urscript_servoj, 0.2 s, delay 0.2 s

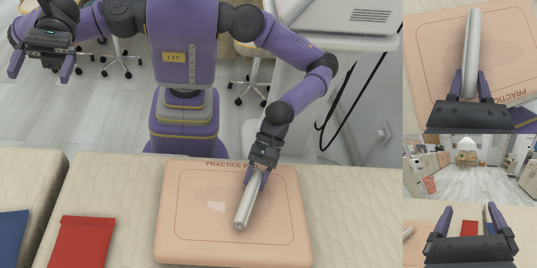R joints 75 71 -24 137 42 -69 -135, 442 -212 1002, 99 9 -7, 10 -98 14, 68. L joints 42 69 -41 122 -130 52 29, 433 200 688, 61 -25 -75, -37 -93 0, 28. Torso joints 135. Camera 839 58 1337, -65 1 -76, -4 100 4
servoj([1.3150, 1.2366, -0.4247, 2.3896, 0.7391, -1.2078, -2.3557]) # right
rq_move(0) # right
servoj([0.7335, 1.2116, -0.7200, 2.1281, -2.2692, 0.9055, 0.5008]) # left
rq_move(151) # left
set_torso([0.135])

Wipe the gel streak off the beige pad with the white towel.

servoj([1.3183, 1.2334, -0.4265, 2.3886, 0.7388, -1.2110, -2.3573]) # right
servoj([0.6979, 1.3147, -0.7082, 2.0570, -2.1456, 0.7852, 0.3874]) # left
rq_move(188) # left
